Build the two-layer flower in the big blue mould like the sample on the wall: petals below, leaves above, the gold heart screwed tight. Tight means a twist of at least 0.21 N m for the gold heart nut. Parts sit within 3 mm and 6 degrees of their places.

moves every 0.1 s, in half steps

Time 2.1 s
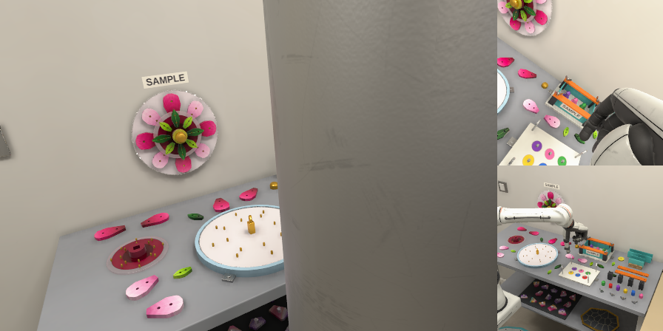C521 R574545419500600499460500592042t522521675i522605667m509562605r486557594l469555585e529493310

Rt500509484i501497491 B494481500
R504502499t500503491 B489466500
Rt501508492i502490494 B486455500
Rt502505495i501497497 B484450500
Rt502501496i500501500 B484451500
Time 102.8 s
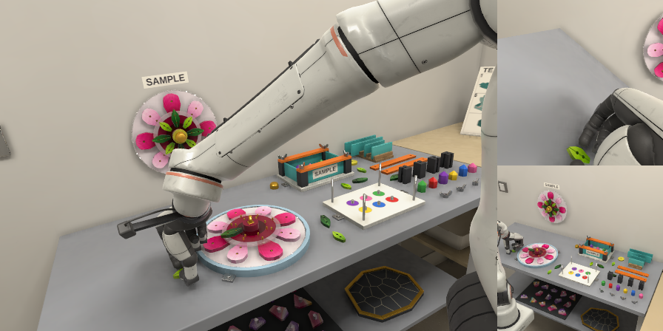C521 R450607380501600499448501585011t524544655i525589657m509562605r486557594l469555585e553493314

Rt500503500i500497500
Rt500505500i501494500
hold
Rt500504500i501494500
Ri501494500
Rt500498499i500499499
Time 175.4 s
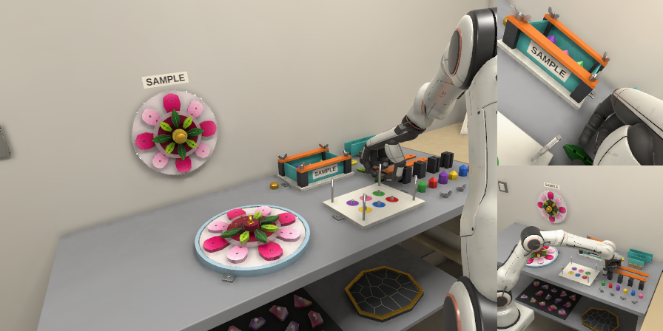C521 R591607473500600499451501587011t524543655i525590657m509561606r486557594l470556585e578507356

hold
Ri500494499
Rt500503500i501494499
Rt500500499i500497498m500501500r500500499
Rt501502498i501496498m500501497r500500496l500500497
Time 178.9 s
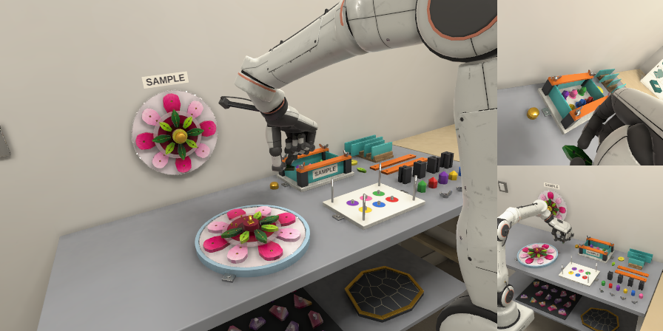C521 R512578442501600501561499579007t525546655i525584657m509564589r486561579l469560572e552494325

R406528437496544501500
R410532436496542501500
R410536433496542501500
R419542436496540501500
R430548439496534501500
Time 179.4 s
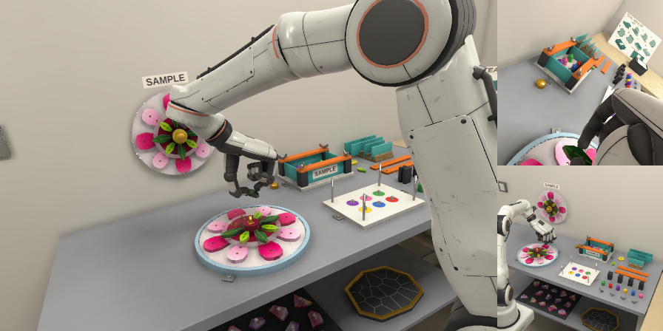C521 R488587424501600502587498550007t525546655i525584657m509564589r486561579l469560572e537499333

R450546453494524503500
R472538472494512503500
R488524487496506501500
R497512494496502501500
hold
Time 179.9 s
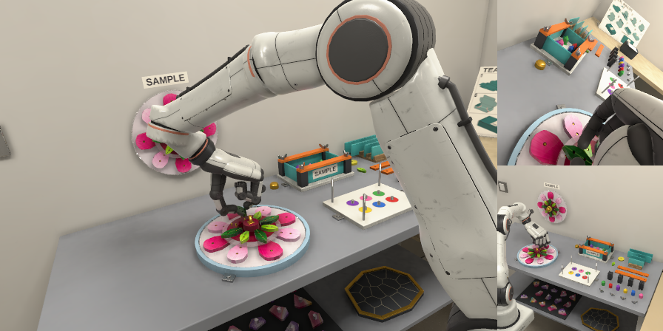C521 R482595419501600500591499542007t525546655i525584657m509564589r486561579l469560572e530502336

hold
hold
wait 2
R504498499
hold
R504498499
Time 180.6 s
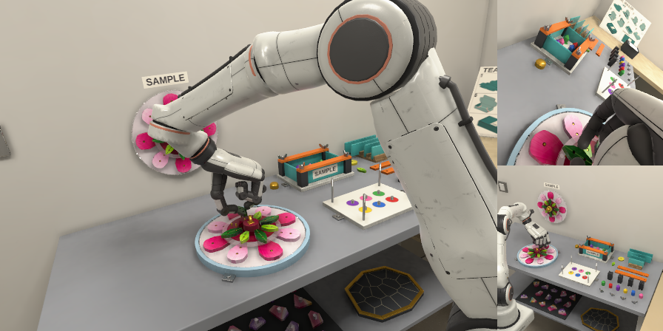C521 R482595419501600499591500542007t525546655i525584657m509564589r486561579l469560572e530502336

hold
hold
R503504500
R503512500
R503514500
R503512500
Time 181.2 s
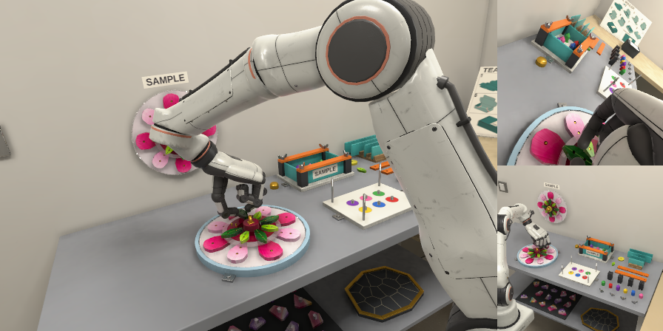C521 R482597419501600499591500542007t525546655i525584657m509564589r486561579l469560572e530502336

R501508499
R501506499
hold
hold
hold
Rt500504498i500497499
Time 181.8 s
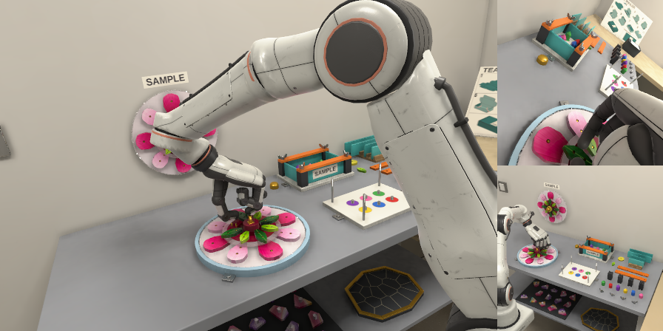C521 R482599419501600499591500542007t525546655i525584657m509564589r486561579l469560572e529503337

Rt501500500i500499500
R503496500t500499500i500501500
R503494500t500498500i500502500
R508484503t500497500i500503500
R512474505500498500500t500498500i500504500m500498506r500499502l500499502
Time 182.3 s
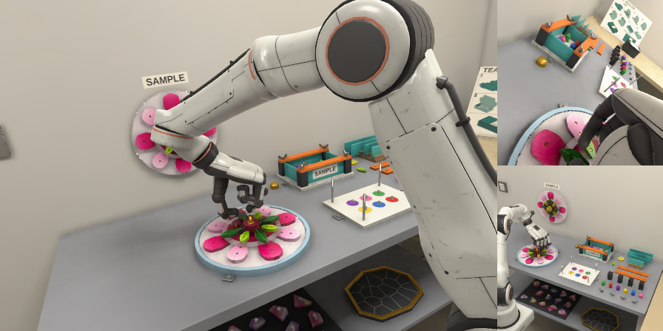C521 R483596419501600499591499543010t525544655i525586657m509564589r486561579l469560572e530502336

R511480503t499500500m500499508r500497509l501497507
Rt500501500m500500508r500498506l501498505
Rm500500509r500496506l501498508
Rm500499507r500497505l501499506
R505494503t500503500i500497500m500499507r500499507l501499506
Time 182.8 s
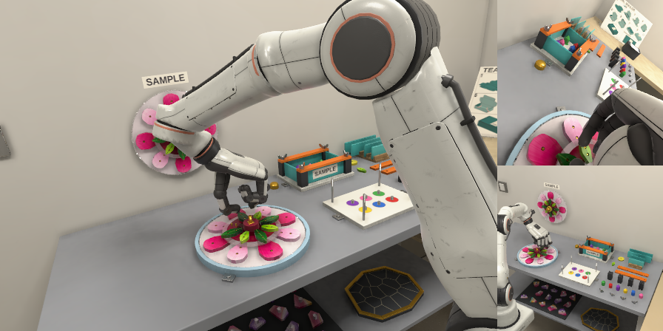C521 R484595420501600499590499543010t525545655i525589657m509562602r486556588l469556581e531502336

R530474519497494500500t499505500i500494500
R557456537495486497500
R578450551492480497500t500503500i501494500
R586456557493478495500t500502500
R591460563493476495500t500502500i500497499
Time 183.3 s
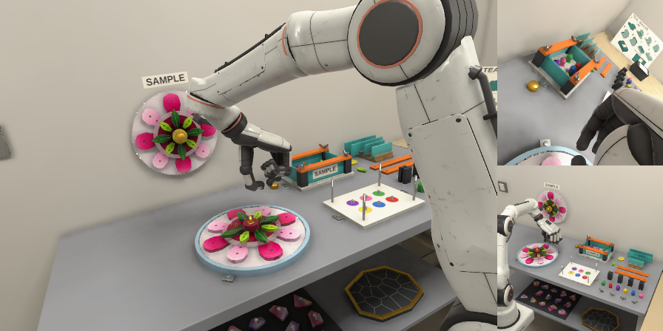C521 R501584432504600493582501557000t524550655i526581657m509562606r486557593l470556585e539499335

R591466563495476494500t500503500
R593472562493476493500t500500499i500498499
R594476563495476491500t501502499i501496499m500500498r500500498l500500498
R594478563496476493500t501500500i500499500m499500500r500500501l500499500
R594482563496474493500t500503499i500499499m500500499r500500499l500500499
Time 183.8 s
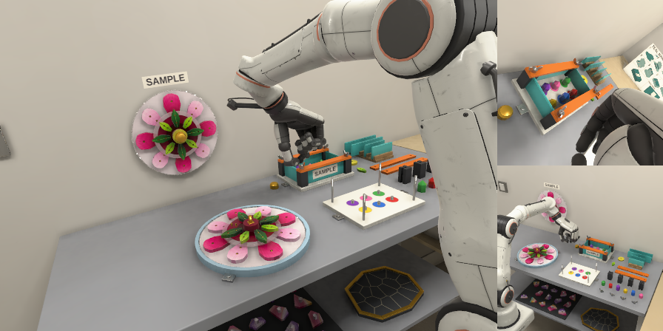C521 R527578450512598487567502574000t525552654i526578656m509562605r486557593l470555584e546498338

R596486565495474491500t500501501i500502501m500500501r500500502l501500501
R594490563496474490500t500501501i500501501r500500501
R594494563498474491500
R594500563499474490500
R593504562499474490500
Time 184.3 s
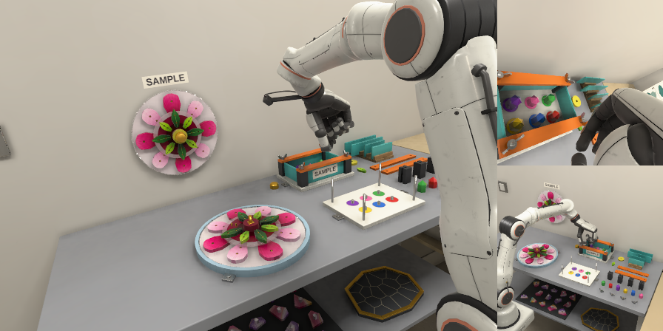C521 R553576468524596486546502589000t525553655i526580657m509562605r486557594l470556584e551500345

R593510562499474490500
R593520562499474490500
R590530562499476490500
R585544556500478492500
R578558551502480493500
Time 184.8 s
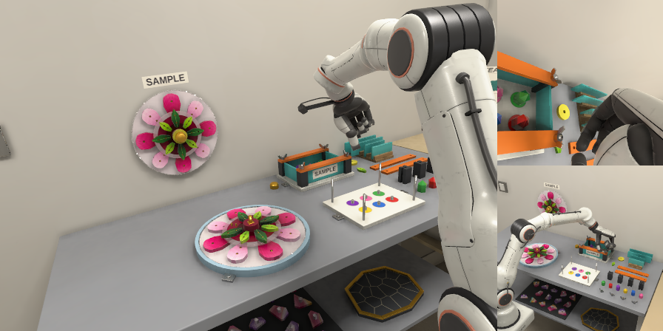C521 R578585485534593488525503597000t525553655i526580657m509562605r486557594l470556584e557505356

R560572540503484495500
R540576526503490495500
R519566512
R507546505
R500522500503498500500
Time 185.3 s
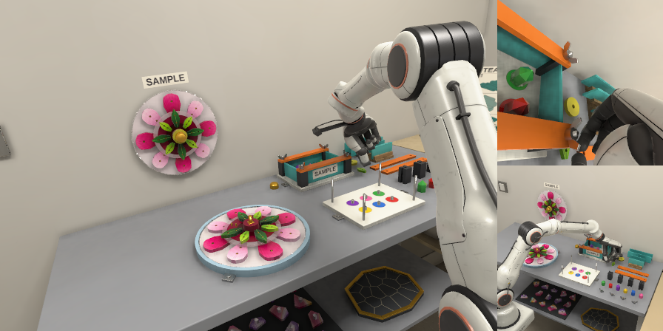C521 R586601491537592491519502598000t525553655i526580657m509562605r486557594l470556584e561510363

R499506499
hold
hold
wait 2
R497498497
hold
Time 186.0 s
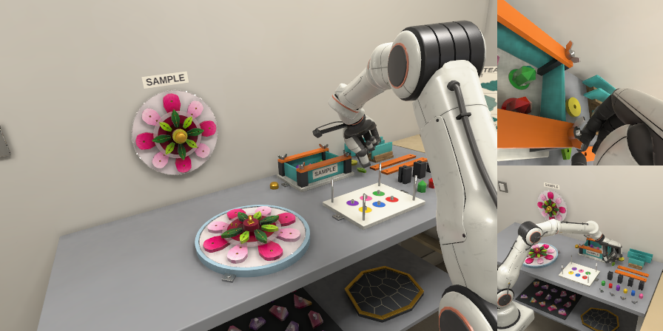C521 R586601491537593492518501598000t525553655i526580657m509562605r486557594l470556584e561510363

hold
hold
R499510499
R499522499
R500524497
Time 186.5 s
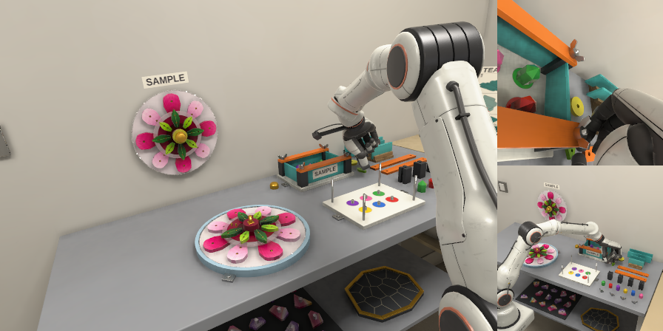C521 R585604491537593492519501598000t525553655i526580657m509562605r486557594l470556584e561510363

R500516497
R502506490
R504506480
R507504472i499501501
R509504465
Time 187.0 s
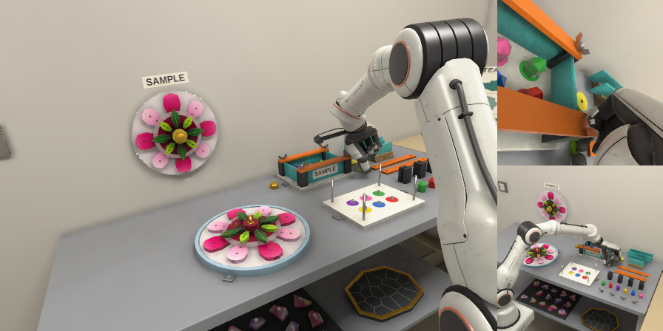C521 R586606488537593493518500598000t525553655i526579656m509562605r486557594l470556584e561509361

R511504461
R511504461i499501501
R508504466
R507502475i499502502
R505496485
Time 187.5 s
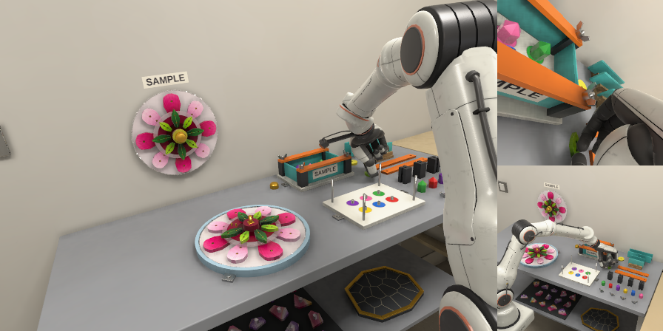C521 R588605480537593493518500598000t525553655i526579656m509562605r486557594l470556584e562505355

R502486493
R500472497
R499462499i500500499
R500474497i500499499
hold
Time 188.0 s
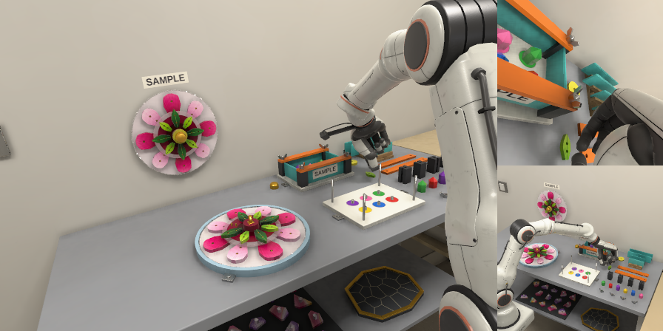C521 R588600479537593492518501598000t525553655i526580657m509562605r486557594l470556584e561503352

hold
hold
R500484500501506501500t500498500i500503500
R500472500501512504500t500492500i499508500
R500472503502522509500
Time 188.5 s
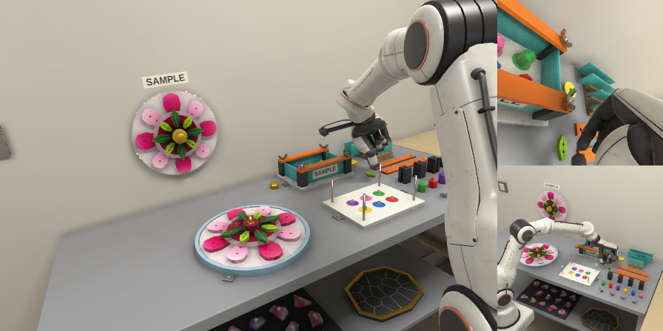C521 R588597479535593491523501597000t525551655i526583657m509562605r486557594l470556584e561503353

R501478504504534513500
R501488507506542516500
R501492507509548516500
R501498504511548515500
R500502503512548513500
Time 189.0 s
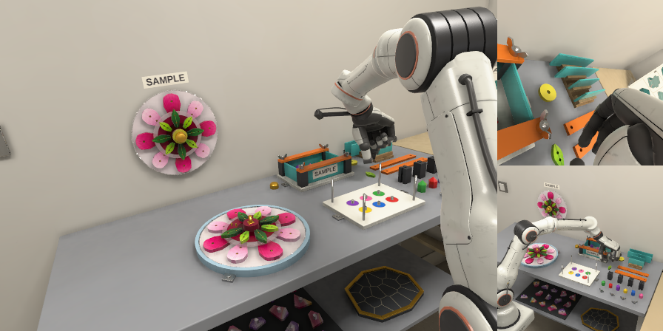C521 R588594481516598487559501581008t525545655i525588657m509562605r486557594l470556584e561507358

R500508503512548513500
R500512503513546512500
R500518500514544509500
R500520500514540506500
R499524501510528505500
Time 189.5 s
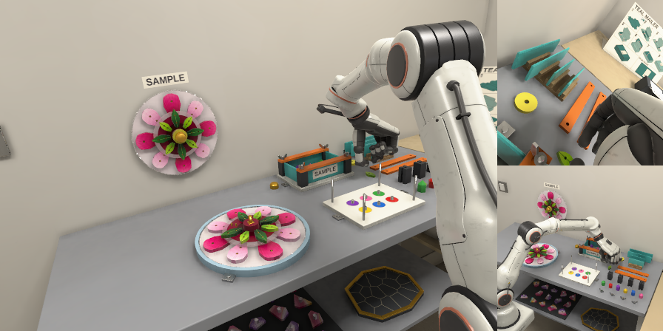C521 R587599482502600497588500548008t525545655i525588657m509562605r486557594l470556584e560510363

R500524500505516503500
R500514497
R500502497
hold
hold
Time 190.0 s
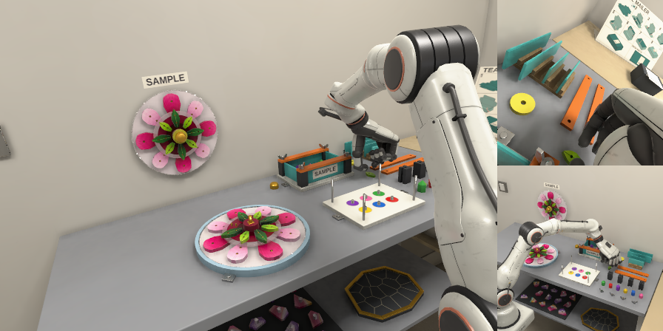C521 R586602483500600499591500541008t525545655i525588657m509562605r486557594l470556584e560511364

R500512500500504500500
R501522499500508500500
R500522497
R500512497
R500506497
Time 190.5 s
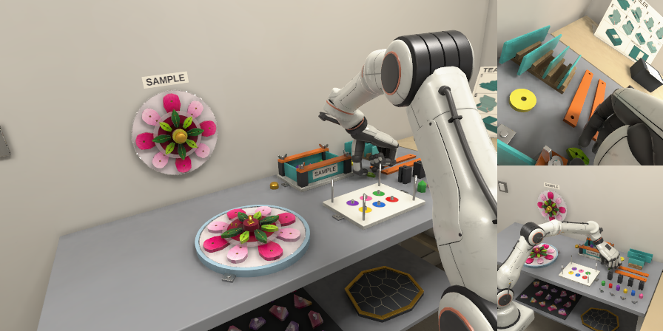C521 R587607483500600499593500538008t525545655i525588657m509562605r486557594l470556584e560513366

hold
hold
hold
Rt500508500i501495500
hold
Ri501495500
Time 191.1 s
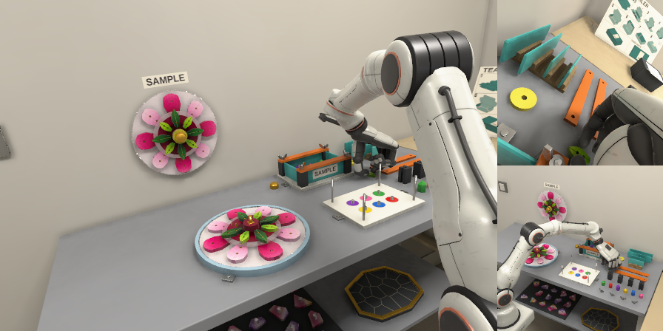C521 R587607483500600499592500538002t524550656i526585657m509562605r486557594l470556584e560513366

Rt500500499i500499499
Rt500502498i500496498m500500499r500500498l500500499
Rt501504497i501494497m500499495r500500496l500500496
Rt501506497i501494497r500500496l501500496
Rm500500495r500500496l501501496
Ri501494497m500500495r500500496l501501496
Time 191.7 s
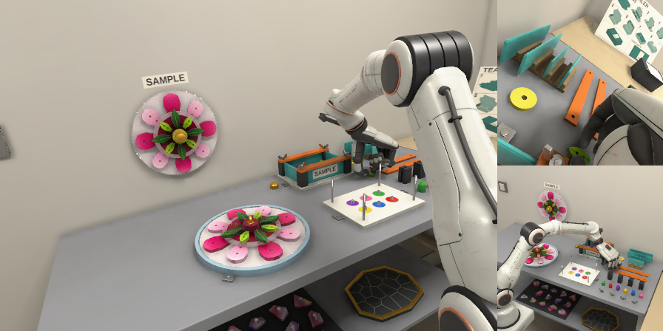C521 R587607483500600499592500538002t525550655i526584657m509561600r486557590l470556580e560513366

R499496499r500500496
Rm500500496r500501496l500501497
Rm500500496r500501496l500501497
hold
Rm500500496r499501496l500501497
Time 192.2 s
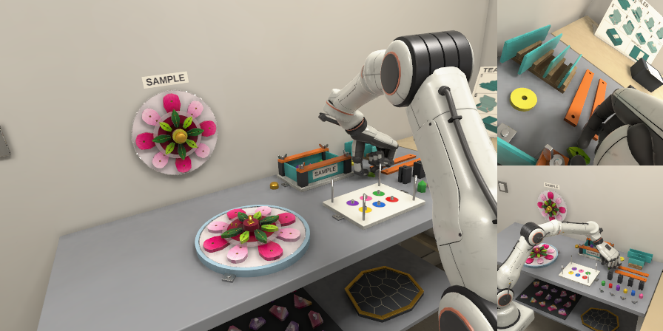C521 R586607483500600499592500538002t525550655i526584657m509561594r487557583l470558575e560513366

hold
R497488497m500501497r499502498l500501498
R493472493
R476456482500496500500m500502498r500502499l500501499
R448446466500490500500
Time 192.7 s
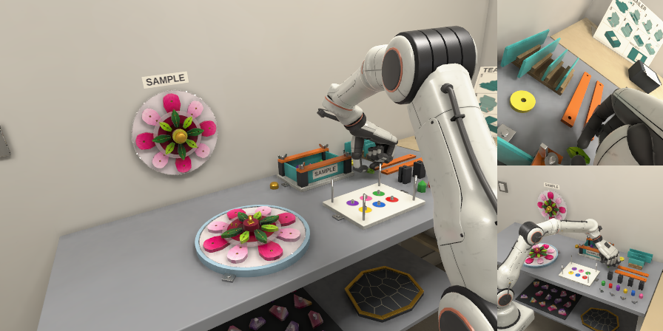C521 R584602481500600499592500539003t525550655i526584657m509563590r486559581l469559573e559510363

R425446452500484500500r500502499
R411456443500480500500
R400466436499478501500
R399472435497478500500
R397476433497478500500
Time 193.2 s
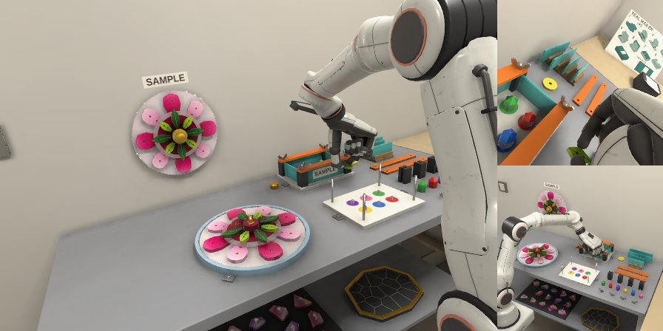C521 R560591466501600500583499555003t525550655i526584657m509564589r486561580l469560572e554500345

R397482433499478501500
R400486434499476501500
R399488435497476503500
R399490435497476503500
R397492433497476503500
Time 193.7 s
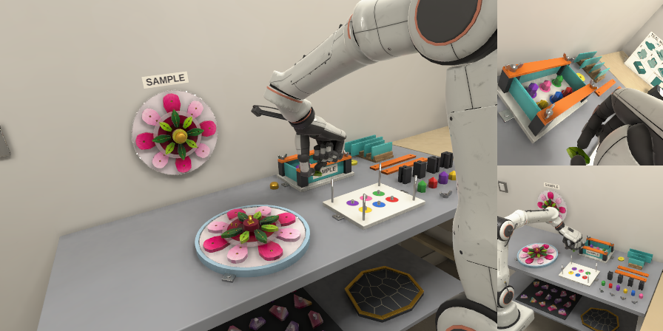C521 R532587448502600500569499572003t525550655i526584657m509564589r486561580l469560572e552495329

R396496432497476503500
R397498433499476501500
R396500435499476501500
R397502436497476503500
R399508435497476503500
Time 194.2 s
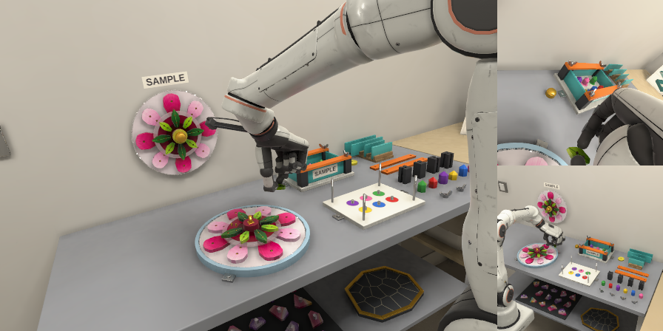C521 R504586429502600500551499586003t525550655i526584657m509564589r486561580l469560572e552494320

R397512433497476503500
R400516436497478503500
R408522442497480503500
R429528454498484504500
R455532471
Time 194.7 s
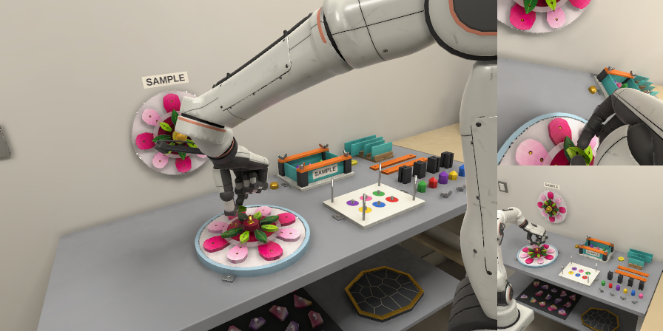C521 R479591413502600500534499594003t525550655i526584657m509564589r486561580l469560572e549494319

R478524485497496503500
R493510495
hold
hold
hold
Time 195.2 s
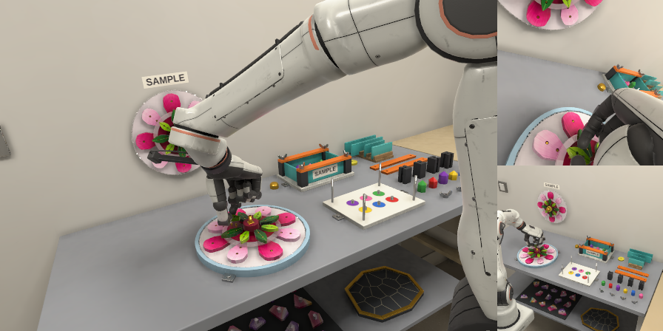C521 R476595411501600499532500595003t525550655i526584657m509564589r486561580l469560572e547494320

hold
R504500502
hold
R504498502
hold
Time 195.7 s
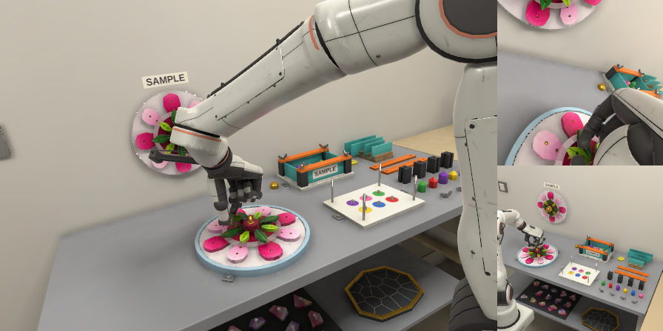C521 R476595412501600499532501595003t525550655i526584657m509564589r486561580l469560572e548494320

hold
R500504500500510500500
R499508499500518500500
R500508497500514500500
R501506499
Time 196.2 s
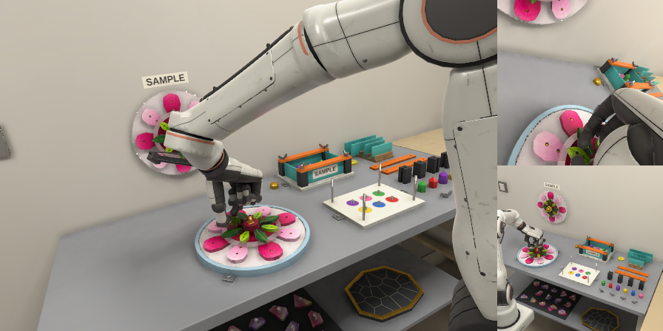C521 R476596411501600499541500591003t525550655i526584657m509564589r486561580l469560572e545495322

R503508500
R503510500
R501508499
R501506499
R501504499
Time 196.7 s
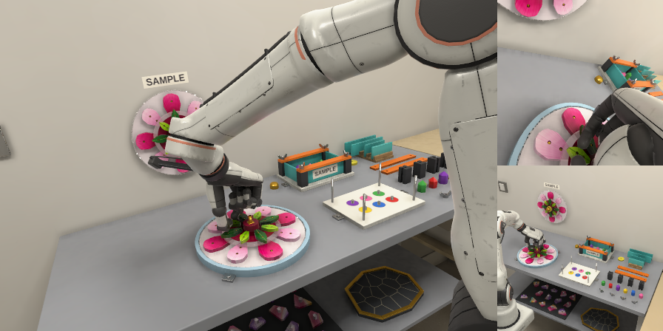C521 R476599412501600499541500591003t525550655i526584657m509564589r486561580l469560572e544495322

hold
hold
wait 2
R503496500t500504498i500497499
Rt499500500i500499500
Rt500499500i500501500
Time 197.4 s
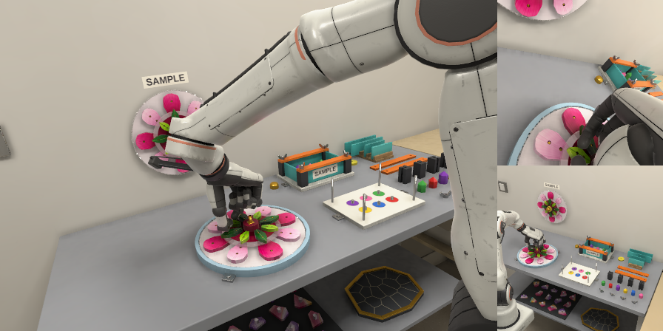C521 R476599412501600499541500591003t524549655i526584657m509564589r486561580l469560572e544495322

R503494500t500498500i500502500
R504480502t501497500i500503500
R508464506500498500500t500493500i499507500m500499507r500498505l500500503
R524442521500492497500t499488500i498511500m500497510l501497507
R542426538500488497500t499487501i498511499m500498512r500496506l502495507
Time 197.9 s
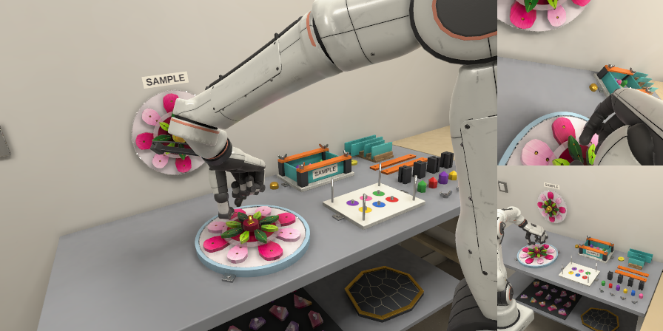C521 R479589415502600499537500593017t524540655i524594657m509561597r486559584l469558577e547494321

R559424554497482497500t499491501m500500509r500498507l501497507
R570430566497476494500t500497499m500501506r500499506l500500504
R578440572499472493500i500501500r500500506l500501504
R582448577500470494500t500500499m500500502r500500503
R583458578500470494500r500500503
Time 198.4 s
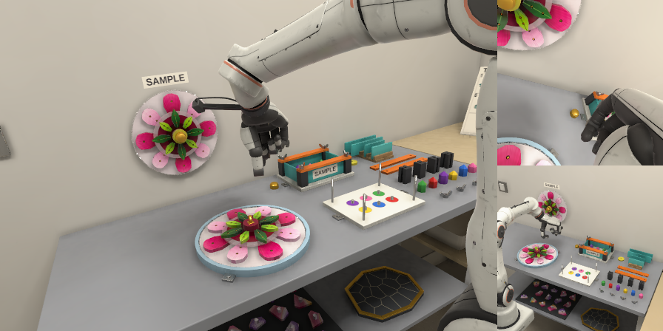C521 R499572435507600497512502599025t524534655i524599656m509562605r486557593l470556584e554493318

R583462578502470493500l501499501
R585468580503470492500
R586474581503468492500
R587480583503468492500
R589484581503468492500
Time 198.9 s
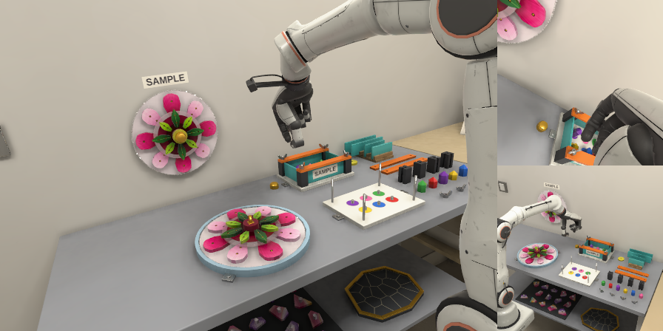C521 R523565458515599501482502598025t524534655i524599656m509562605r486557594l470555585e555494325

R589488581505468493500
R589492581505468493500
R589500581505468493500
R587506583505468493500
R589512581506468495500
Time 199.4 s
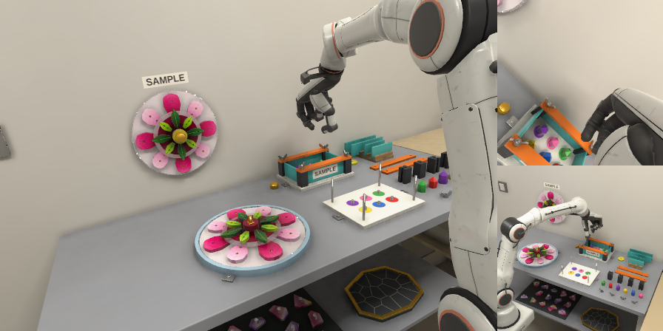C521 R547564481520598509452502588025t524534655i524599656m509562605r486557594l470555585e558499343

R589516581507466493500
R586526578507468493500
R584534575506470495500
R582546574506470495500
R578558570507472496500
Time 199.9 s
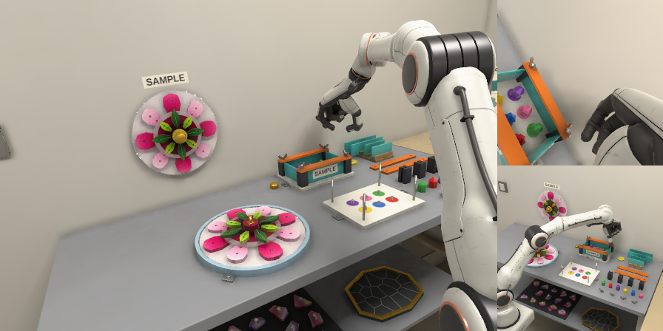C521 R570573504521596519428501569025t523534655i524599656m509562605r486557594l470555585e568514367

R570574563506476497500
R559588554506480497500
R542598541506486497500
R525594525504492499500
R512572511
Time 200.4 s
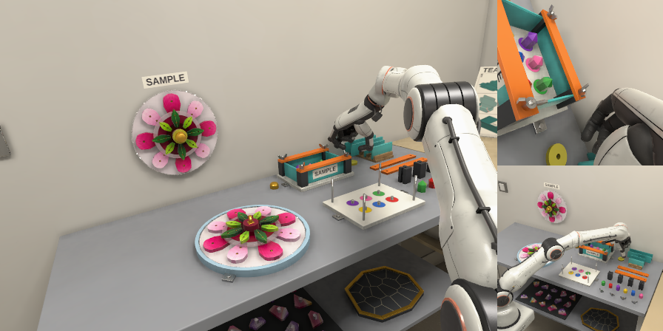C521 R583598516518595525419500558025t523534655i524599656m509562605r486557594l470555585e577533383

R501548501
R497522497
hold
hold
hold
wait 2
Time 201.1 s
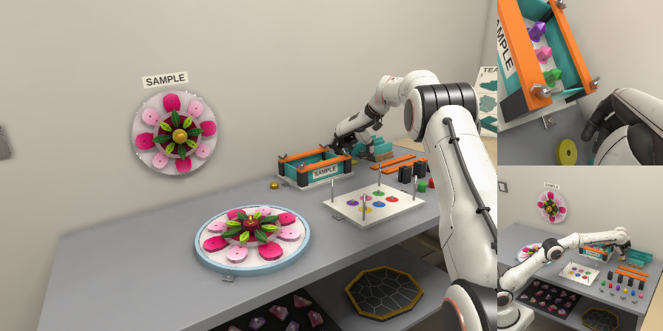C521 R583602516519595526419500558025t523534655i524599656m509562605r486557594l470555585e578534383

R497498497
R496498496
R496496496
R497496497
hold
hold
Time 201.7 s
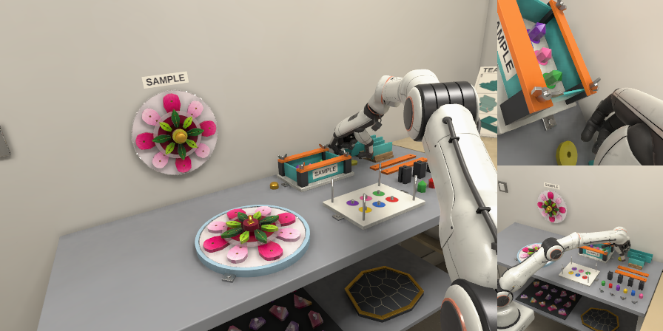C521 R582602516519595526419500558025t523534655i524599656m509562605r486557594l470555585e577533383

R500510497
R500522497
R499522499
R499512499
hold
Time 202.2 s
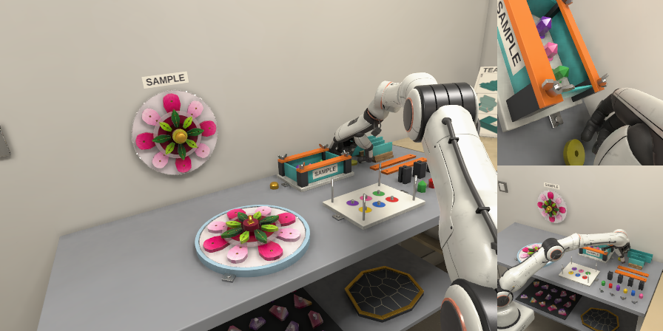C521 R582607516519595526419500558025t523534655i524599656m509562605r486557594l470555585e577534383

R500500497
hold
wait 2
Rt500504500i500498500
Rt501506500i501495500
hold
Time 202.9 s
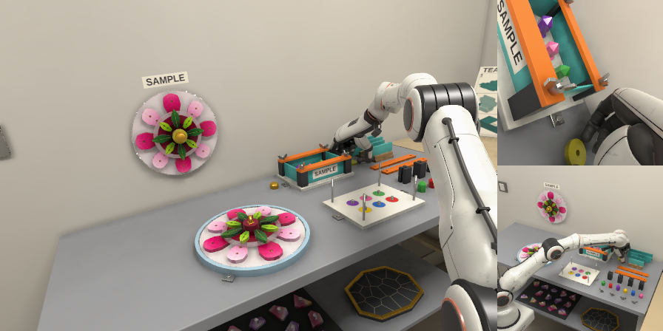C521 R582607516519595526419500558021t524537655i524597656m509562605r486557594l470555585e577534383

Ri500495500
Rt500502500i500495501
Ri500495500
Rt500500499i501498499m500500499r500500499l500500499
Rt500504498i501495497m500500496r500500496l500500497
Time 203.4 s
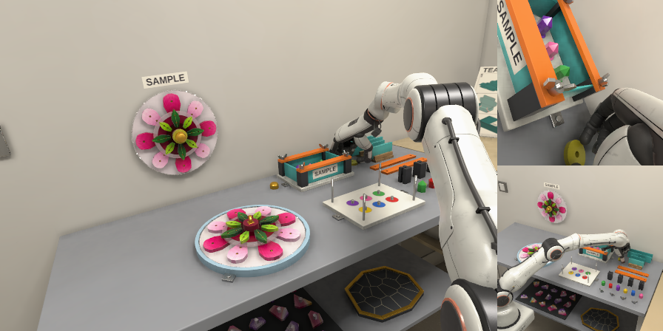C521 R582607516519595526419500558017t524539655i525592657m509562605r486557594l470555584e577534383

Rt500507497i501493496m500499495l501500496
Rm500500495r500500496l501501496
R499496499t501510497i502491497m500500495r500500496l501501496
Rm500500496r500500496l501501496
Rm500500496r500501496
